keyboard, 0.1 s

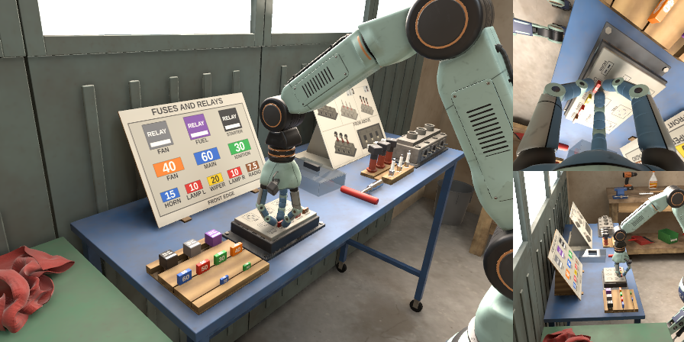R 74 445 791, 4 100 -3, -72 5 70, 14, tips 0 -16 146, 12 9 145, -12 9 146. Base. Camera 507, 2 38 92, 100 -4 0

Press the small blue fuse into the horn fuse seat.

> a5 r5 s7 z5 index 1 -1 0
